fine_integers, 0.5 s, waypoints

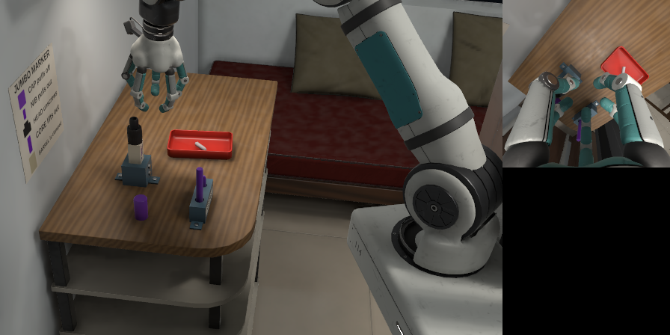R 449 -529 181, 7 -10 -99, -90 41 -10, 48, tips 0 -32 147, 30 -10 147, 19 26 146, -19 25 146, -30 -10 147. Camera 522 640 813, -20 -80 -57, -98 21 5
44899,-52887,18073,-16888,26370,-1902,4798,0,-3194,14672,3043,-986,14678,1916,2630,14619,-1860,2542,14647,-3039,-1016,14678

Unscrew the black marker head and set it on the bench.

49505,-49685,17845,-13926,28176,49,4784,0,-3204,14671,3058,-982,14674,1930,2635,14614,-1826,2506,14645,-3051,-1021,14673
